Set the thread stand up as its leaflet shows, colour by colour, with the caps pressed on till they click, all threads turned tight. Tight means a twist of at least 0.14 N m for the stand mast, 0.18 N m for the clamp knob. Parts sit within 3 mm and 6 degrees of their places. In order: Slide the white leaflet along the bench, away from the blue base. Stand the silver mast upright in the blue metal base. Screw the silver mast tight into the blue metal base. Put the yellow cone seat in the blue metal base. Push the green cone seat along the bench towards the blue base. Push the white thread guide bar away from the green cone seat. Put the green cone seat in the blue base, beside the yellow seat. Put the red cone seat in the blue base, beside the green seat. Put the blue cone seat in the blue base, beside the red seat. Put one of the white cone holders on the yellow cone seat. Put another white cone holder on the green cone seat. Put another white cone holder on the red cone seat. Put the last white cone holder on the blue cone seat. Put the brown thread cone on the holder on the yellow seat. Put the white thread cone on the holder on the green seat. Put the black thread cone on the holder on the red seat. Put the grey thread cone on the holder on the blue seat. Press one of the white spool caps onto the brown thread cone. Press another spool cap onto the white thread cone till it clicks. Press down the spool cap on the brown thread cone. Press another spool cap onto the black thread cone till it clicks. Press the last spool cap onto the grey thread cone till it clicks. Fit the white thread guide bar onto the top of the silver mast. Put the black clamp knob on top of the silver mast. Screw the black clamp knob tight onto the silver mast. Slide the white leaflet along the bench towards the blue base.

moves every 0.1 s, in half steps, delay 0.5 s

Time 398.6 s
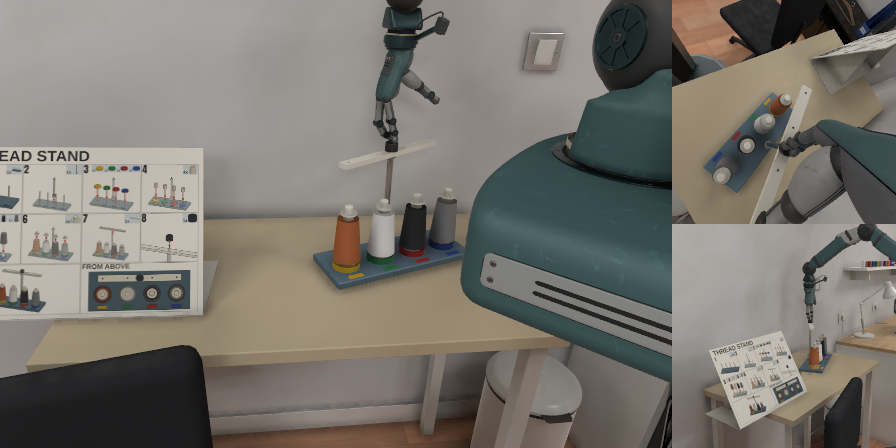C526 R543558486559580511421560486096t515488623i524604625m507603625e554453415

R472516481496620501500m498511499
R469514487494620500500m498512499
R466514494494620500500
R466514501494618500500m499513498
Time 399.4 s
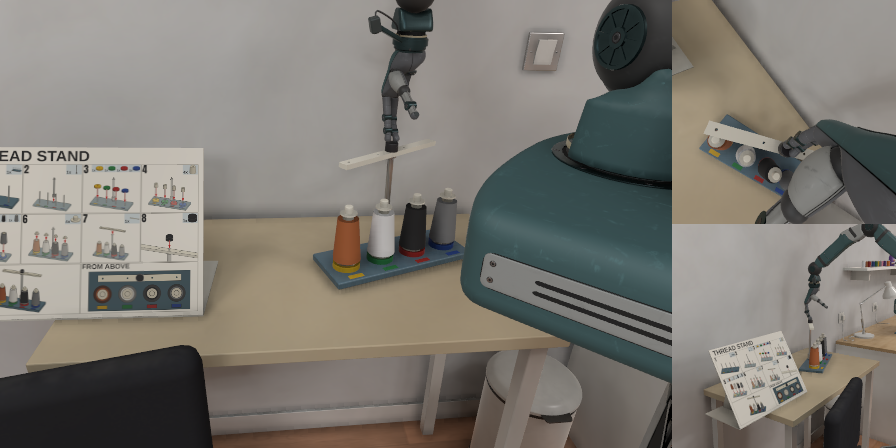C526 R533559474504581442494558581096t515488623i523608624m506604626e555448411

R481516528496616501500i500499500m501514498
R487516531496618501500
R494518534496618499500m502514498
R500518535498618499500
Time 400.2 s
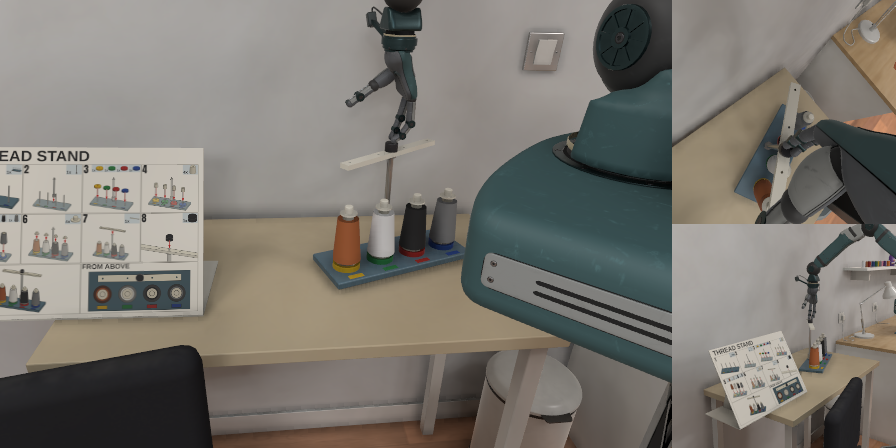C526 R522558484440580500580560500096t515488623i524606624m505606625e552450411

R504508514504544501500m500509499
R500500508506514502500t500505502i500492502m499496501
R494500500508486502500t500511501i500483501m498484501
R492502493510464503500t500512501i500485501m498482501
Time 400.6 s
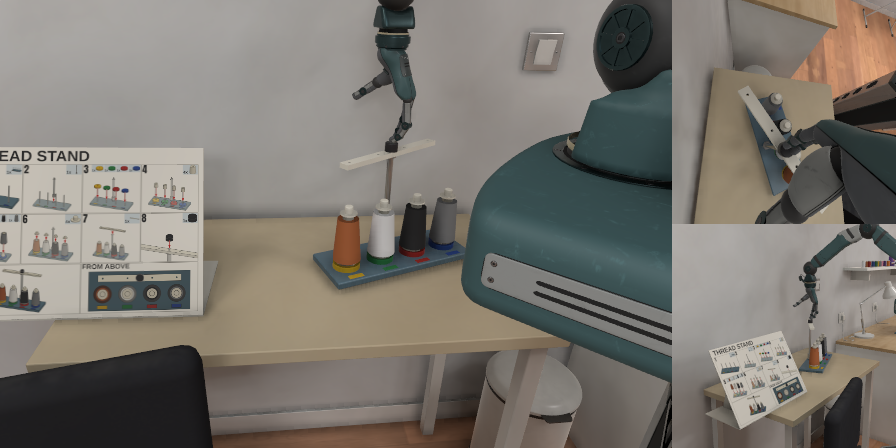C526 R526558492459581542556559442096t515488623i524606624m507610624e551452413

R489502482510440503500t500511500i500489500m500488500
R490502476512424501500i500489500m500488500
R493500473515418500500i500489500m500488500
R498502470517416499500t499503498i500489500m500488500
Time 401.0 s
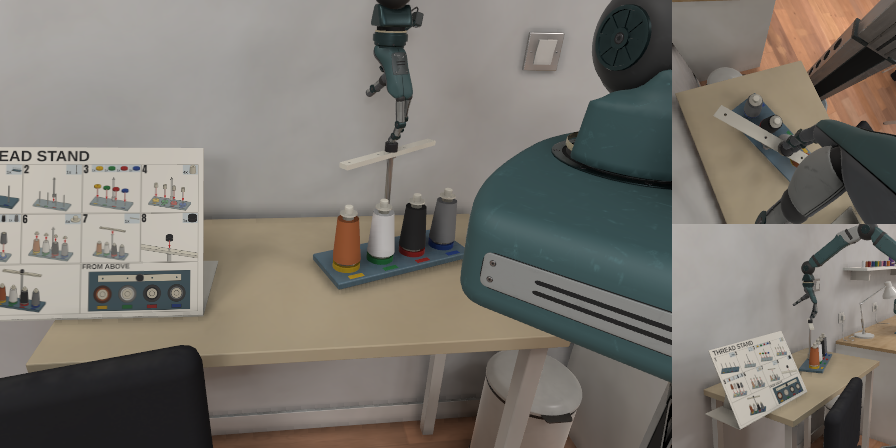C526 R527557494470581551540559430096t515490624i524601625m507610625e551452413

R505502470520416496500t499509500i500495500m500488500
R508504471523418494500t500512500i500495500m500488500
R514506475524420490500t500511500i500496500m500495500
R514508479526422489500t500510500m500496500
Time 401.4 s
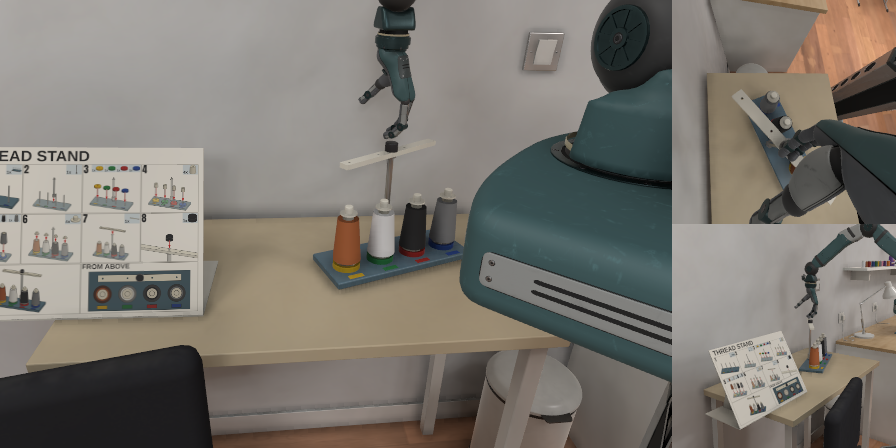C526 R524558490449577538565564458068t516504625i524583626m506590625e553447409

R517508484529422486500t500502500i500497500m500497500
R518510489530422482500t500503500i501500500m500498500
R518512495532424478500i500499500m500498500
R516514501533424474500t500507499i500497499m500497499
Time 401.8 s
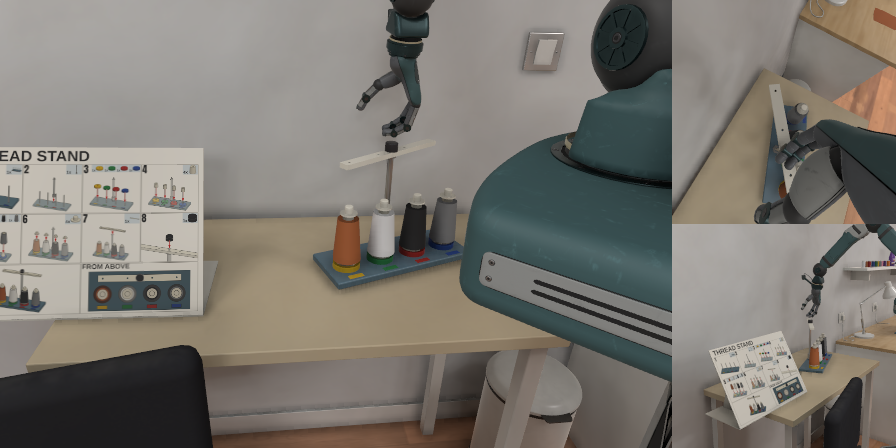C526 R525558483436575515577564510047t515513625i523575626m506575625e556443404

R513514504534424470500t500502500i500501500m500501500
R511514505533426466500m500501500
R508514509534426464500i500502500
R503514509533428460500
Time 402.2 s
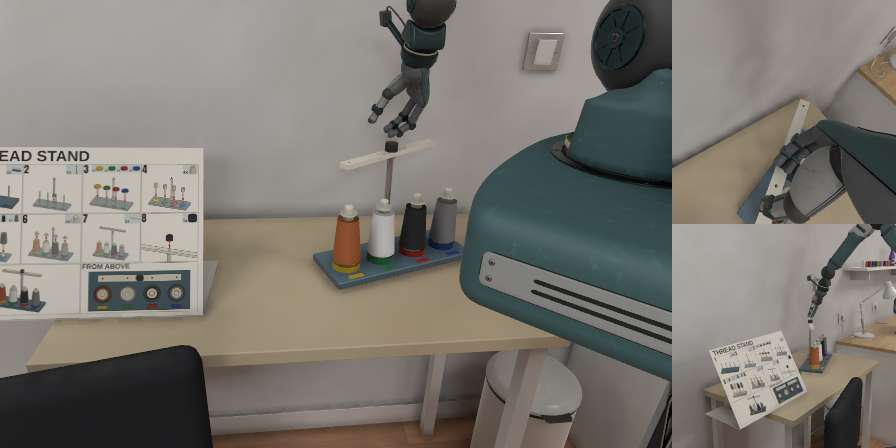C526 R529560479442581496563548562038t515519625i524572626m506572625e558440402

R499510510531428457500
R496506507530428455500
R494504505531428453500
R491502503529430452500
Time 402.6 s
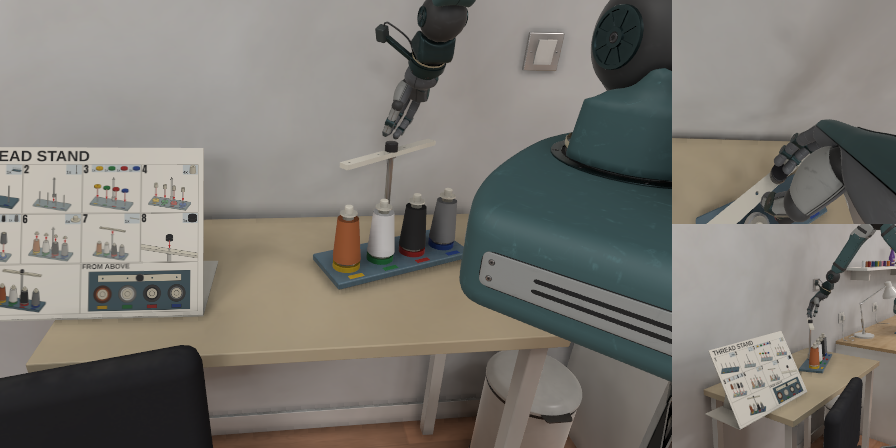C526 R532563480465593491527519594036t515522624i524572625m506572625e559441403

R491502503523442459500
R493502502518458468500
R496502499511476483500
R498500499
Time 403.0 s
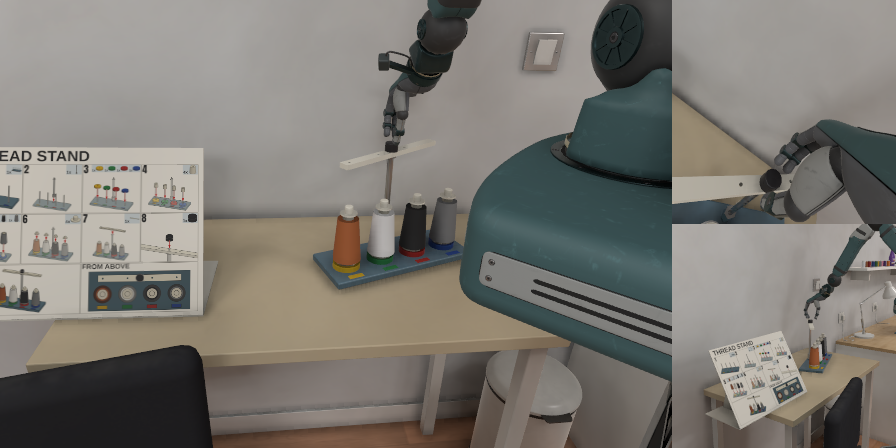C526 R533565482497600503478496597036t515521625i524572625m506572625e557442404

hold
hold
hold
R487492496497500503500
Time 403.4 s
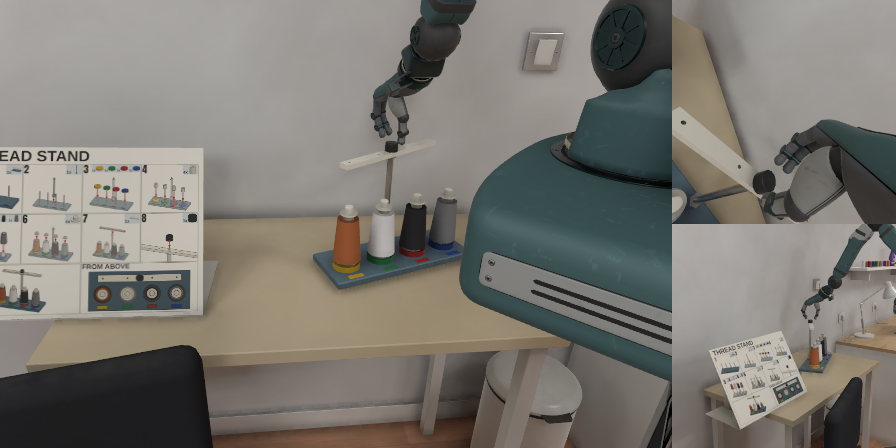C526 R533566484519596522443493582036t515521625i524572625m506572625e556443405

R471484493494502507500
R450486487490506512500
R436496485485510516500
R430504483482514520500
R430510483482516520500
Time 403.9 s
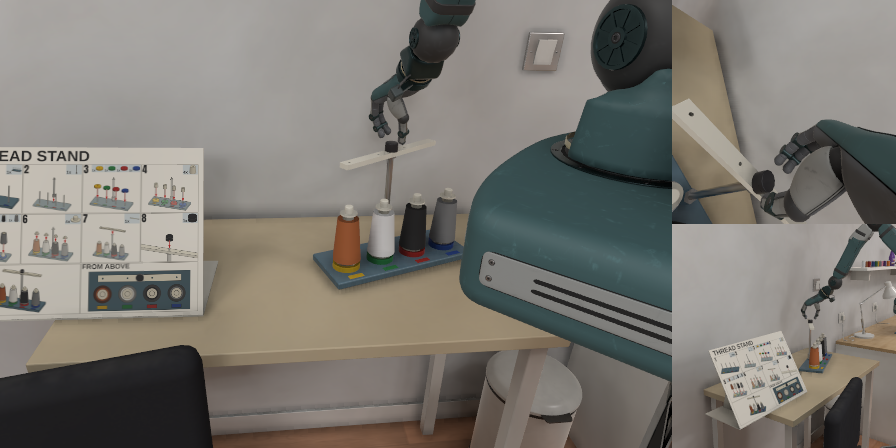C526 R533566484520595523441493581036t515521625i524572625m506572625e555442404

R435510481482516518500
R441510481485512514500
R452506486491508510500
R465506490494502505500
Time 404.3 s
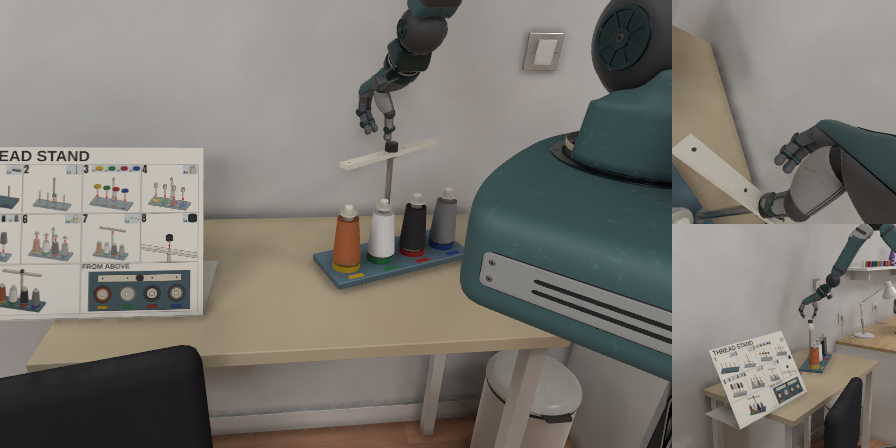C526 R522564481512598514446495584036t515521625i524572625m506572625e552442403

R479504494497500503500
hold
hold
R501500498500500500500
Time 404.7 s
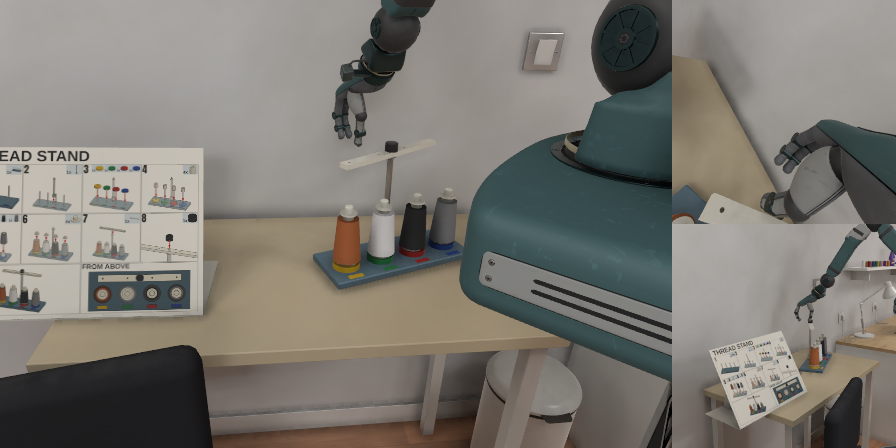C526 R509566477501600502455499589036t515521625i524572625m506572625e547444403

hold
hold
R500508500
R500516500
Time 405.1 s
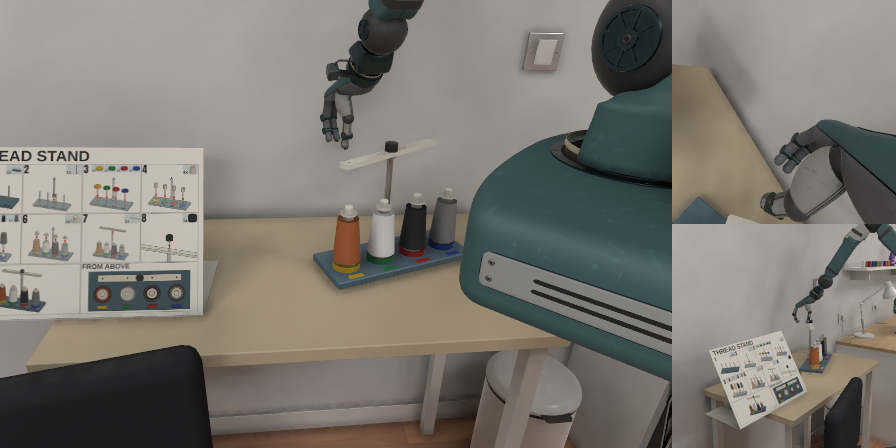C526 R505566476500600500456500590036t515521625i524572625m506572625e546445403

R500524500
R500524500
R500524500
R502522499
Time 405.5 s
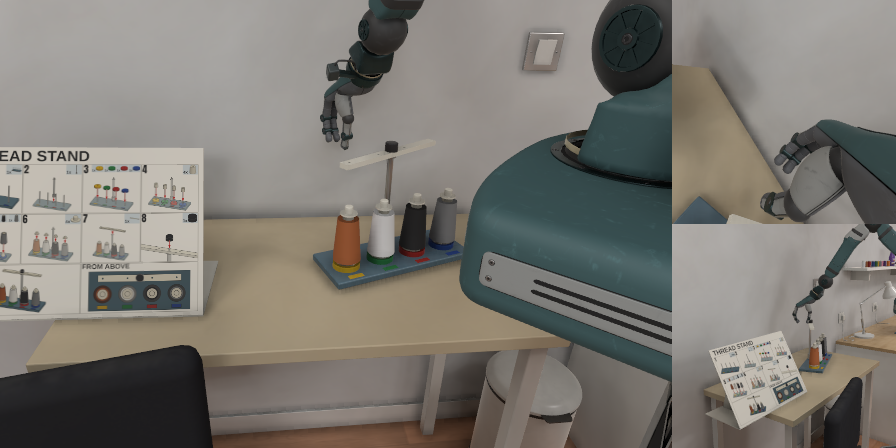C526 R505567476500600500456500590036t515521625i524572625m506572625e546445403

R507516492
R513508485
R513500483
R513500483
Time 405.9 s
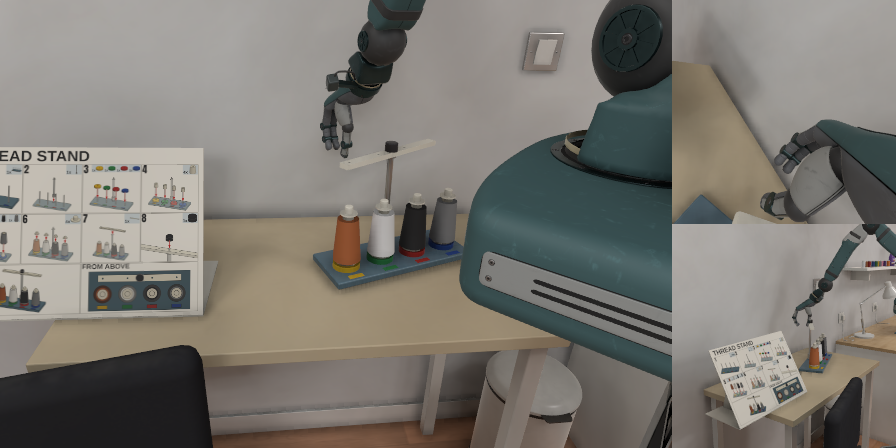C526 R505572476500600500456500590036t515521625i524572625m506572625e544447406

R507492492
R500484500
R497472503t500498500
R498466501t500499500
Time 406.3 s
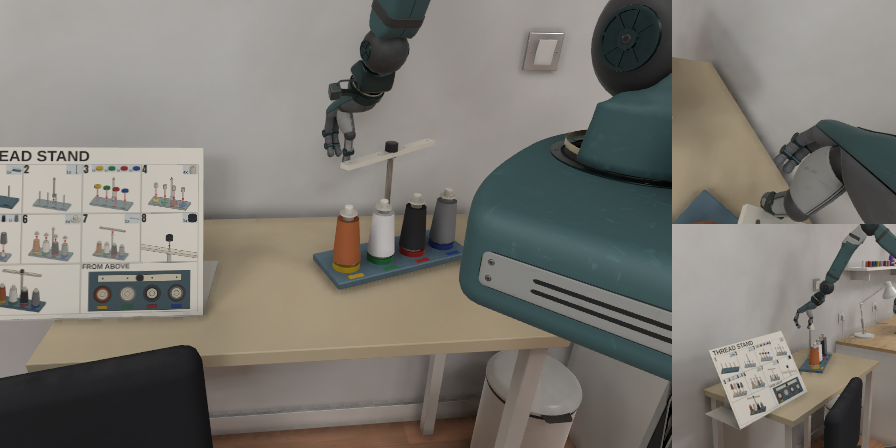C526 R507574473500600500456500590035t515522624i524572625m506572625e545447406

R500466500
R500472500
R500484500
hold
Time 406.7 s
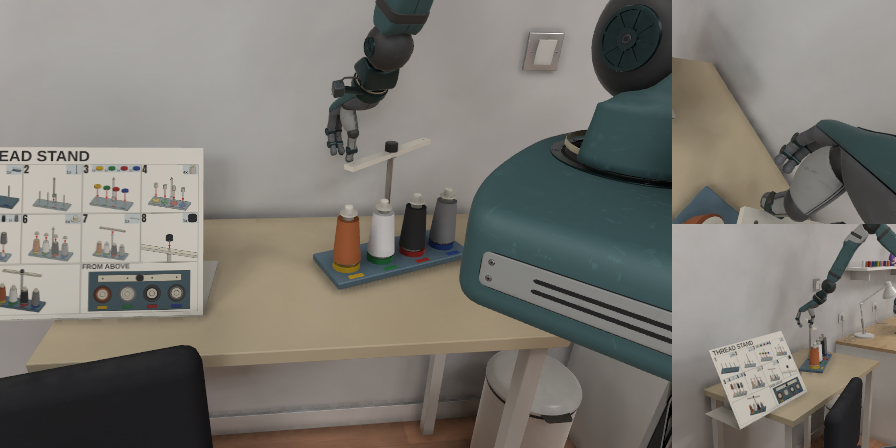C526 R508571473500600500456500590036t515521625i524572625m506572625e546445404

hold
hold
R515498506502500499500
R531496515506498495500t500501500
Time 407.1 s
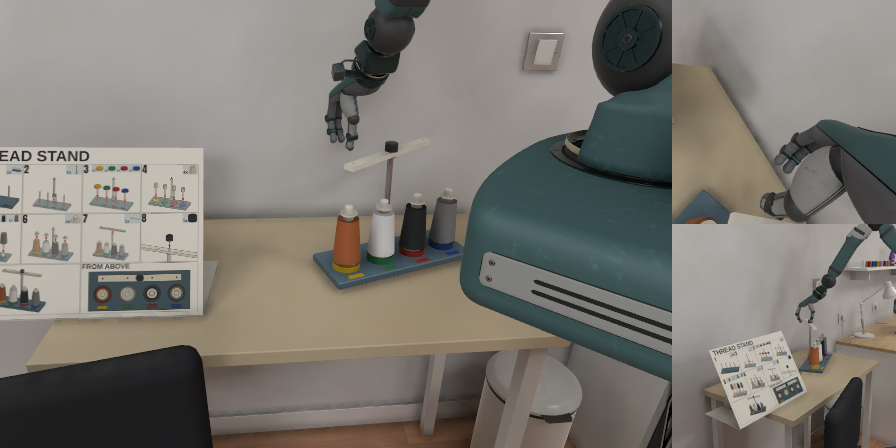C526 R508565473500600500456500590036t515521624i524572625m506572625e547442401

R548494522511492491500t500505499i500499500m500498500
R557494525515486486500t500501500i500501500m500500501
R564494525518484482500t500504500i500499500m500498500
R562494524518484480500t500499500m500499500
R558496523516486482500
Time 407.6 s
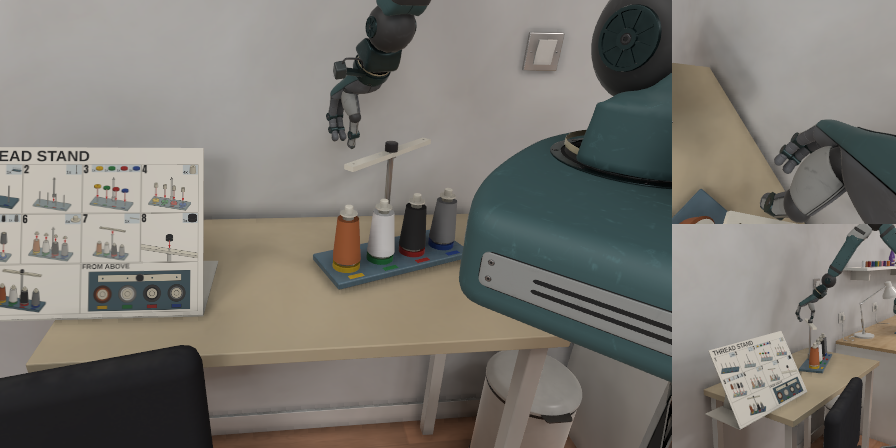C526 R511565474501600502456499590036t515521624i524572625m506572625e548442401

R554502522513490485500
R544508515510494488500
R532510512506498493500
R519506506503500497500
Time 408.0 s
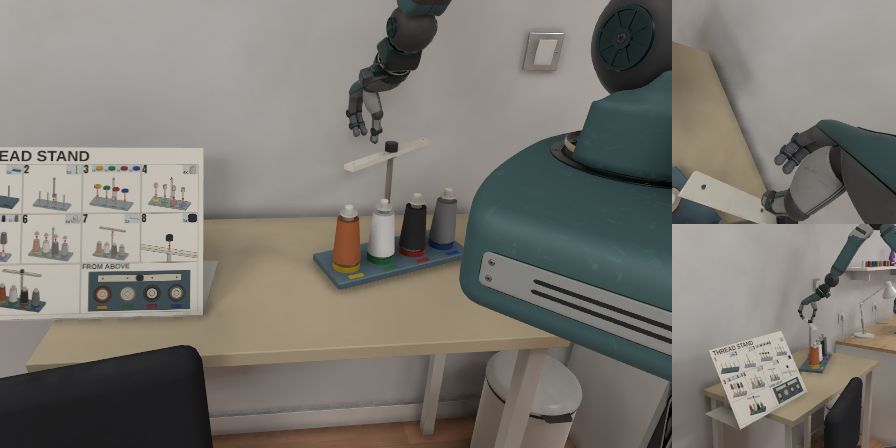C526 R523564479512598514446494584032t515524624i524571625m506571625e553441402

hold
hold
hold
R500512500
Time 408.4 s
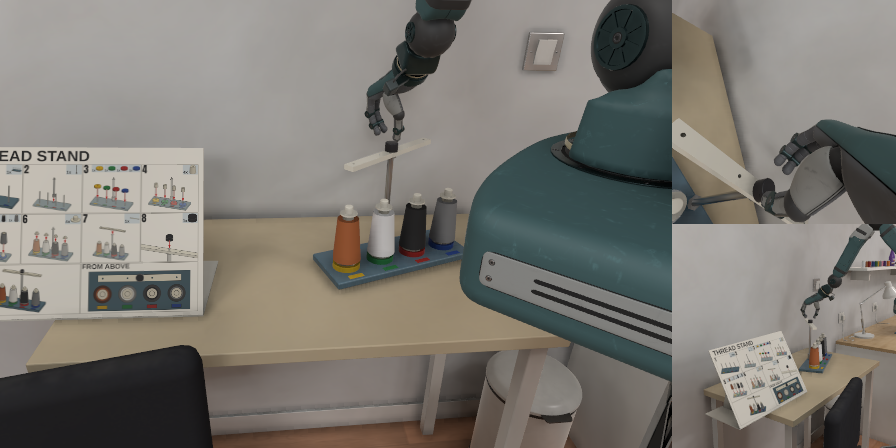C526 R531565483519596522442493581033t515523624i524571625m506570625e555442403

R500524500
R499530502
R499526502
R500516500
hold
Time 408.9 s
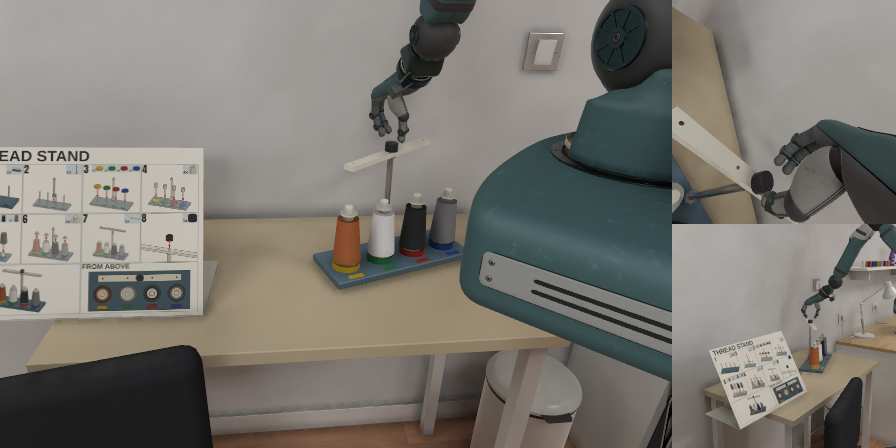C526 R533565483519596522442493581033t515523624i524571625m506570625e556442404

hold
Rt500504500i500496500m500495500
hold
Rt500504500i500496500m500495500
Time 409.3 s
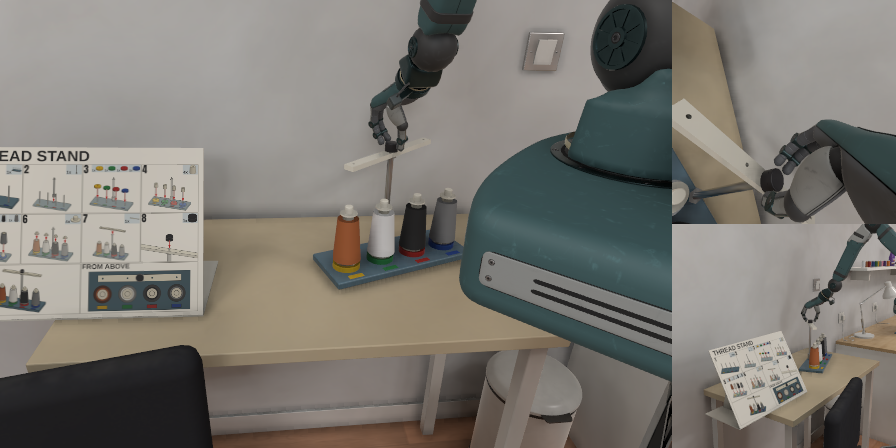C526 R533570484520596522442493581033t515523624i524571625m506570625e555445408

Rt500503500i500496500m500495500
Rt500503500i500496500m500495500
Rt500501500i500496500m500499499
Rt500499500i500501500m500498499
Rt501511497i499496498m500493497
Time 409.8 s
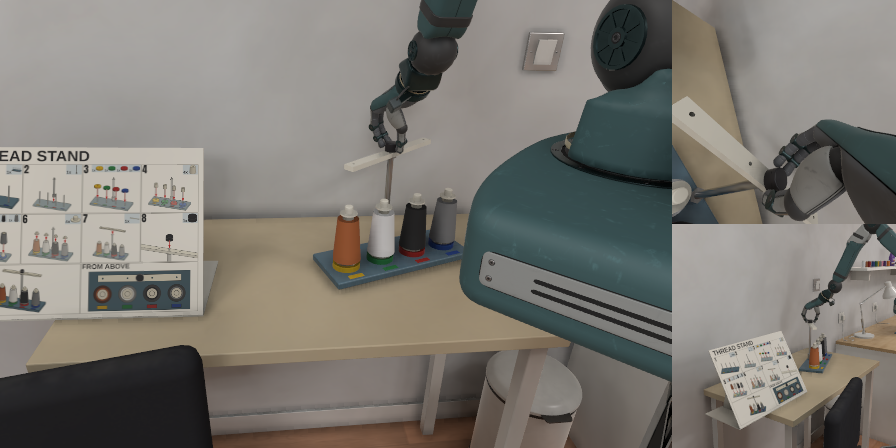C526 R533571484519596522442493581026t515526624i524568625m506566625e555445408

Rt502523493i498490497m499488495
R501500498t503530488i498486495m499484493
Rt503529489
R500500500497504503500i498486495
R500498500496510507500t502528489
R502498501492516512500
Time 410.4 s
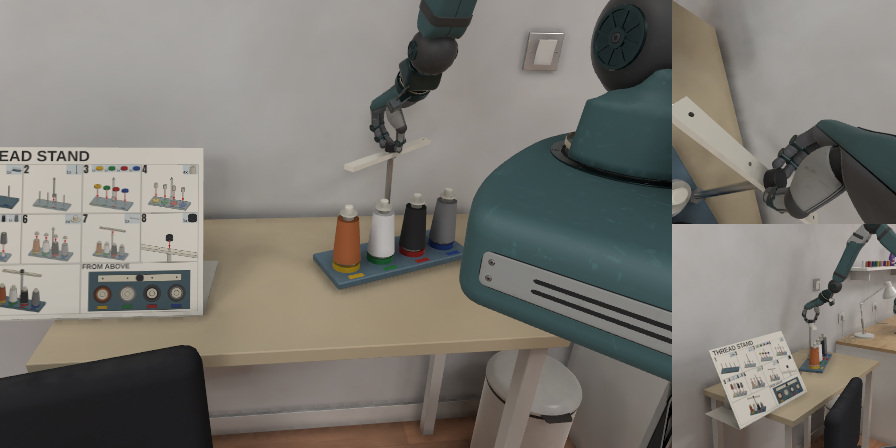C526 R533571484519596522442493581019t516529624i523564625m506563625e555445408

R502498501492520514500
R503498503491522516500
R503498503491524518500
R504498501491526518500
R504498501492526519500
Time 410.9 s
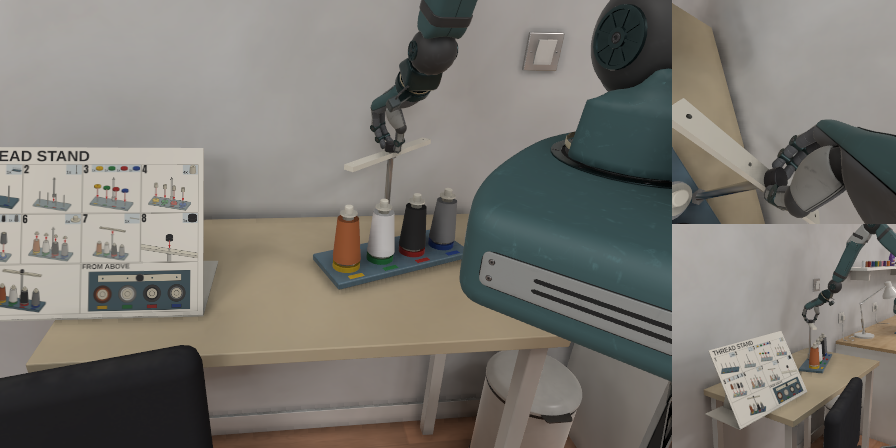C526 R533571484517597520446493584018t515530624i523563625m506562625e555445408

R504498501494524519500
R504498499494526519500
R504498499494526519500t507529489
R504498499496526520500
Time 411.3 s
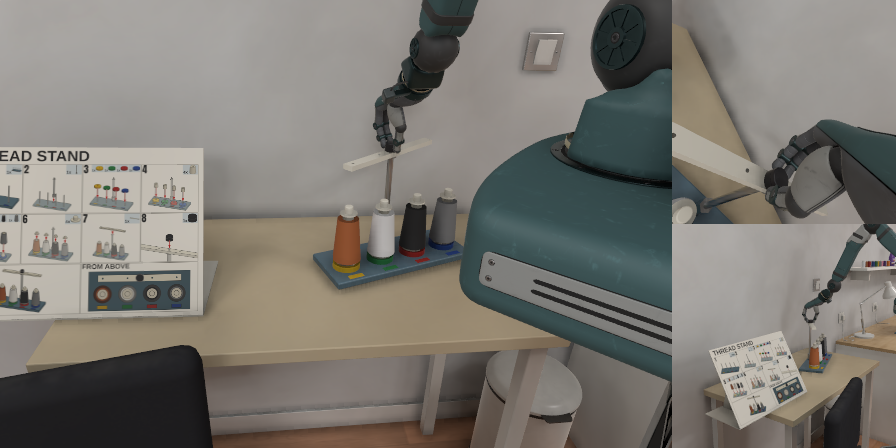C526 R533571484508599511461493592018t513530624i523563624m506562625e556446408

R504498499496524520500
R504498499498524520500
R504498499498524520500
R504500499500524521500
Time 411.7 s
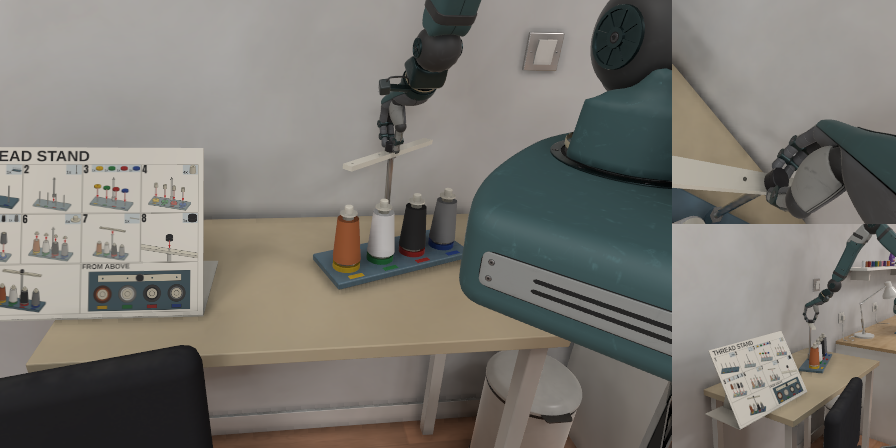C526 R533571484496600506478493597018t512530624i524563625m506563625e557446408

R504500499500522521500t509528489
R505500497503522520500
R504500499501518517500
R502500499500514513500t510528488
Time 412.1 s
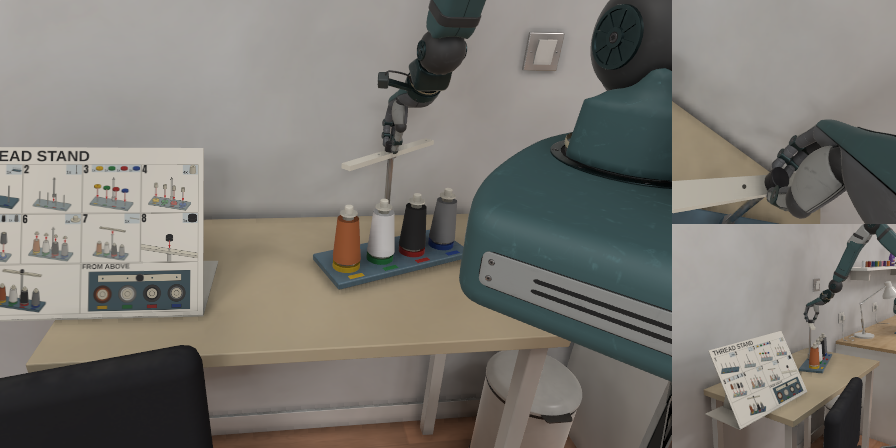C526 R533571484483598506496493600017t512530624i524563625m506563625e557446409

hold
Rt508522492i498490497m500489496
Rt503508498i499497499m500496499
R501500498t500499500i500501500m500501500
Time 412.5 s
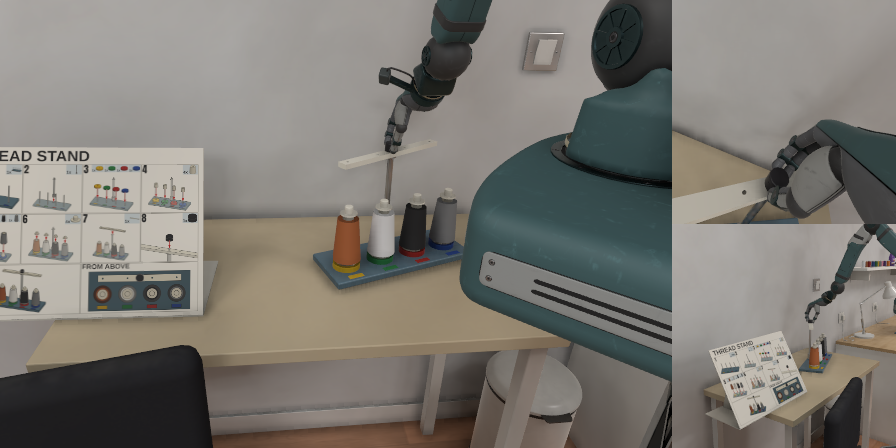C526 R533571484471595511512493599017t511530624i524563625m506562625e558446409

Rt500497500i500503500m499503500
Rt500495500i500505500m500505500
Rt502493500i500507500m500507500
Rt503495501i500506500m500507501
Rt503498501i500502500m500506501
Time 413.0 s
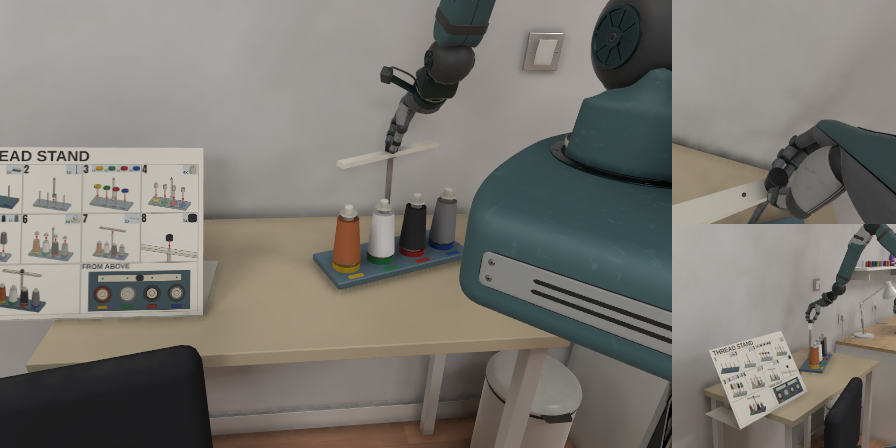C526 R533571484468594512516493598019t511529623i524563625m507563625e558446409

Rm500504501
hold
Rt501501500
hold
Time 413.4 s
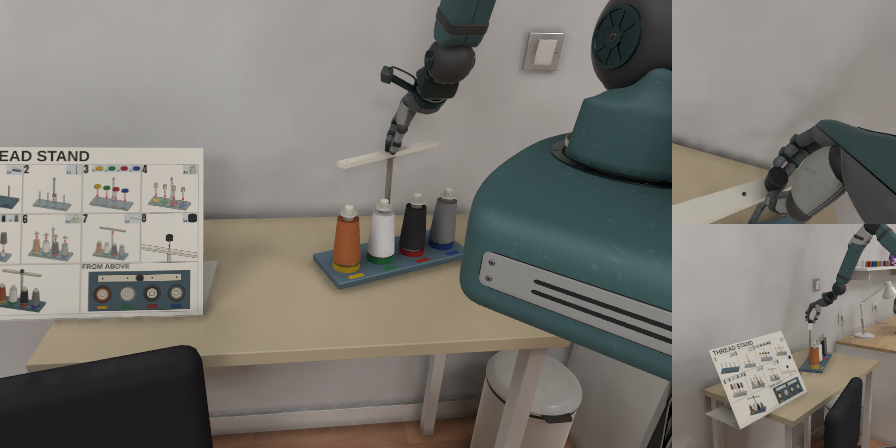C526 R533571483468594512517494598031t512523624i524570625m506569625e558446409

Rm500501500
hold
R498502501500492494500m500500501
R495502503500484485500m500499500
R493500502499472475500
R493500502499464468500
R493498502502460465500m500499501
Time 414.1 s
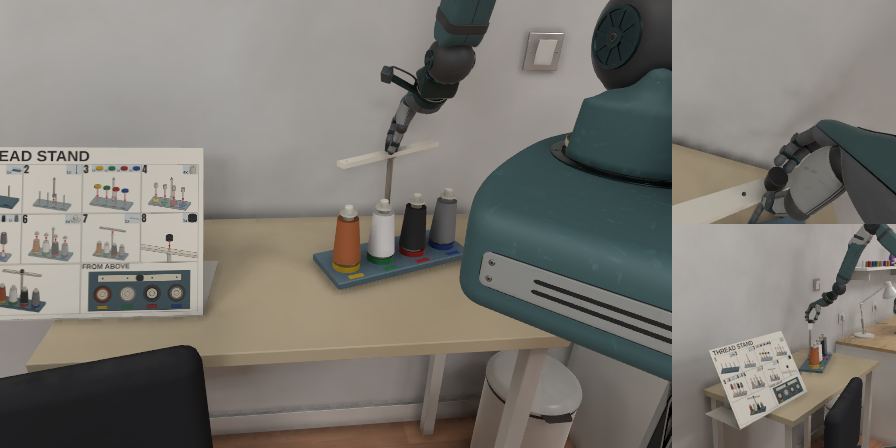C526 R533570484468594512517494598034t515523624i524571625m506573625e558446409

R494498500504458464500m500499500
R492498498506456464500
R492500498508456465500
R494500498512456466500
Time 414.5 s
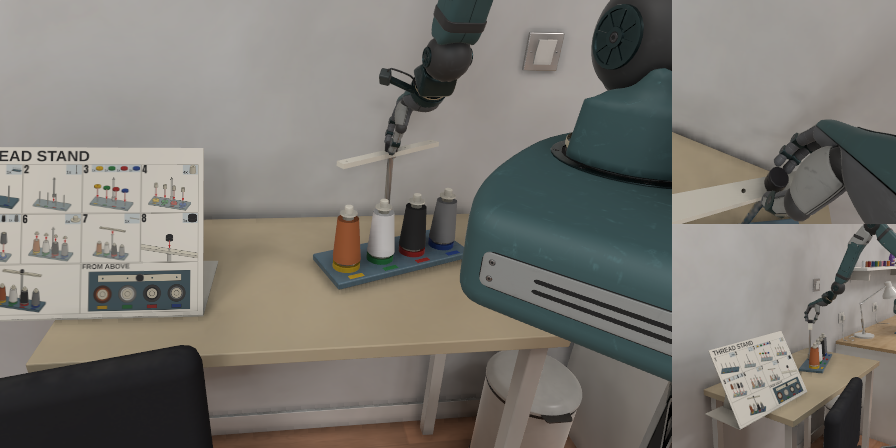C526 R533571484478597508502493600033t515523624i524571625m506572625e557446409

R495502496515458469500
R495502496514466475500
R497502497511476483500t500505500i500496500m500495500
R499500498507488492500
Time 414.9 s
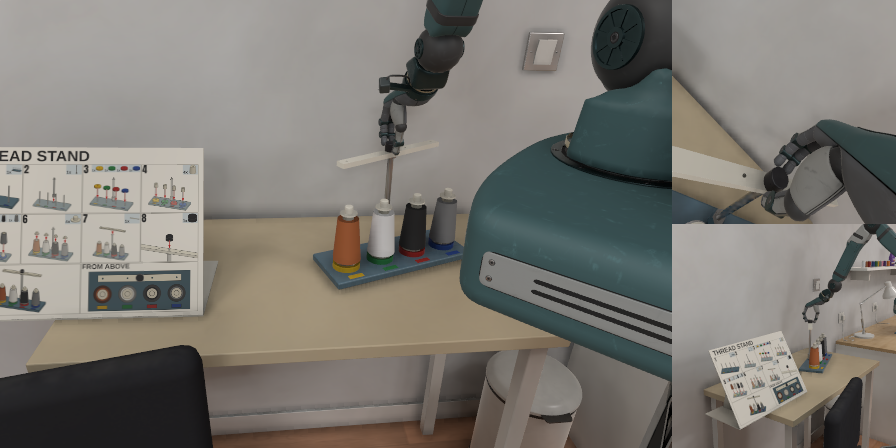C526 R533571484501600508470493595033t515523624i524571625m506571625e556446408

R501500498503496497500t500505500i500496500m500495500
Rt500505500i500496500m500495500
Rt500499500i500496500m500495500
Rt500499500m501500500
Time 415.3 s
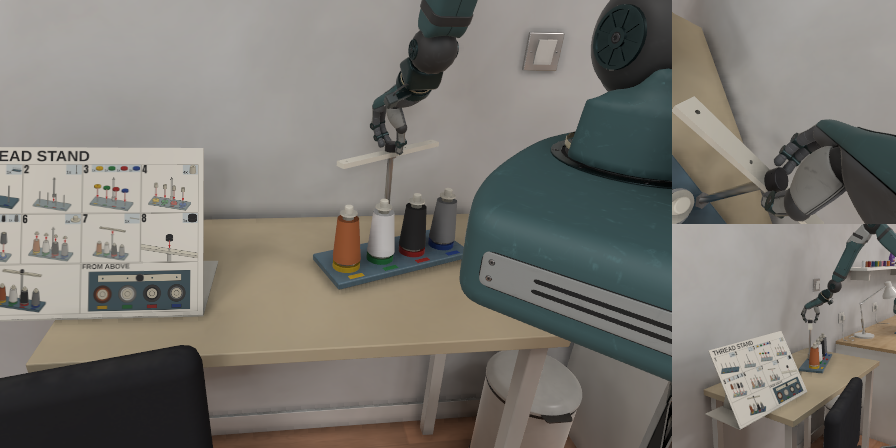C526 R532571484518596520445493583033t515523624i524571625m506571625e555446408

Ri500496500m500501499
Rt500503499i500501500m500498499
Rt501514497i499496499m499492498
Rt502523493i498491497m499488496
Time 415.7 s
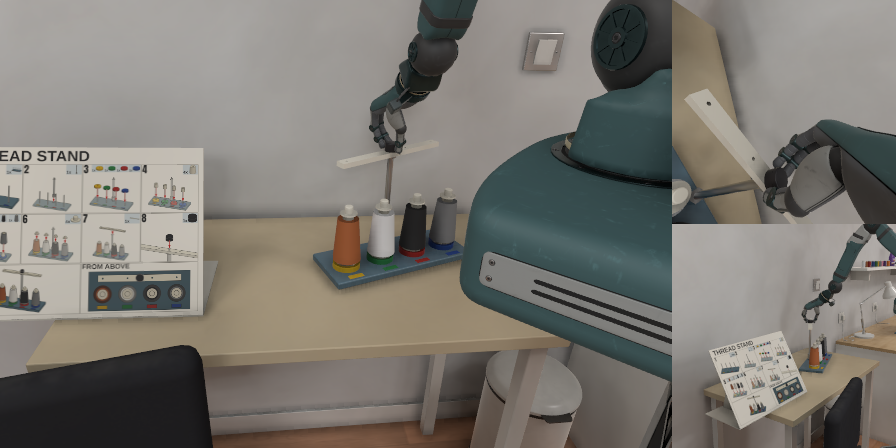C526 R533571484519595523441493581022t515528625i524565625m506565626e555446408

Rt502522493i498490497
R499500502497504503500i499490497m500489496
R499498502494510507500t501521493m500488495
R501498502492516512500
R501498502491520516500
R501498502491522518500
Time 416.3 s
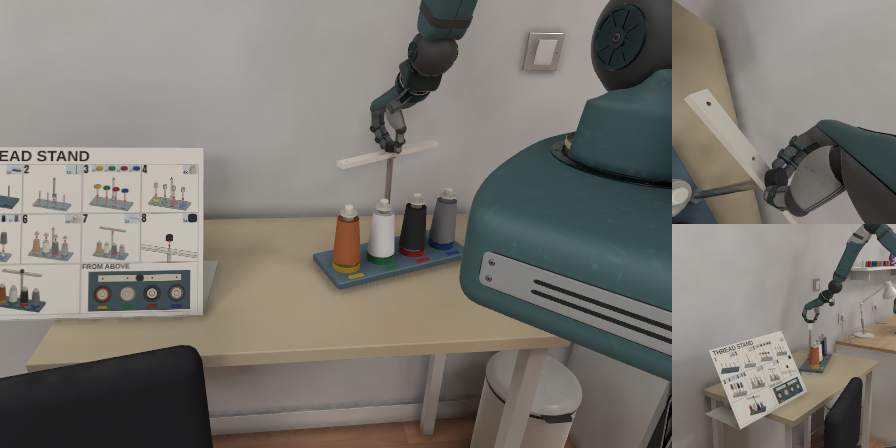C526 R533571484519595523442493581019t516530624i523563625m506563625e555446408

R503498503491524518500t503523492i498491497
R504498501492524519500t505526490i498490496m499487494
R504498501492524519500t506529489i498488496m499485494
R504498501494526519500t507530488i497488495m499484493
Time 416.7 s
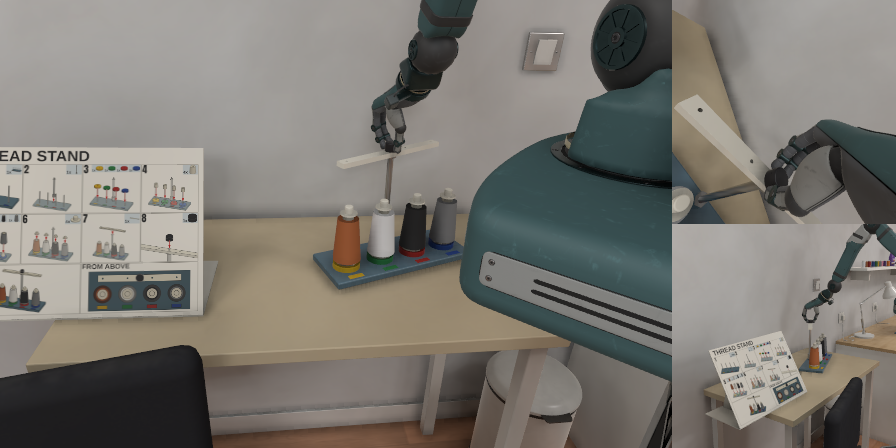C526 R532571484514598516451493587018t514529624i524562625m506563625e555446408

R506498502494526519500
R506498502494526519500
R504498501496526520500
R504498499498526520500
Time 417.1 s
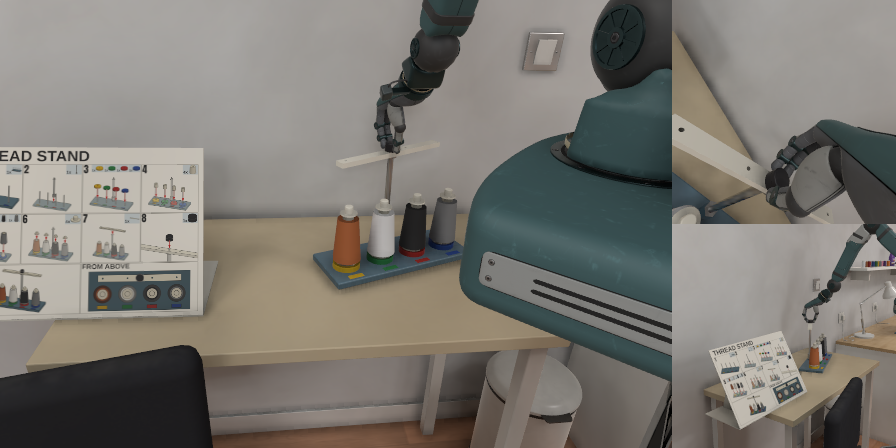C526 R532571484504600509467493594017t512530624i524561625m506563625e556446408

R506498500498524520500t510529488i498487495
R506500500498524520500
R506500500500524521500
R504500499500524521500
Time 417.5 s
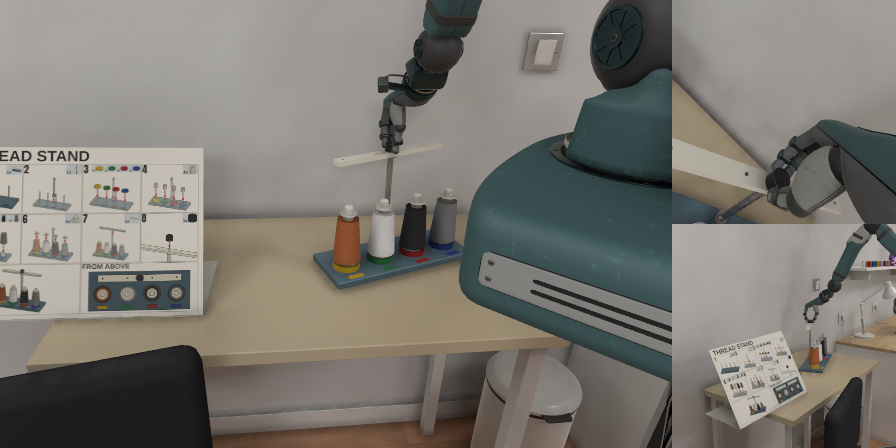C526 R532571484491599506485493599017t511530624i524562625m505563625e557446409

R504500499501522519500t512529489i497486495
R504500499501518517500
R502502499500514513500t514529489
R502502499
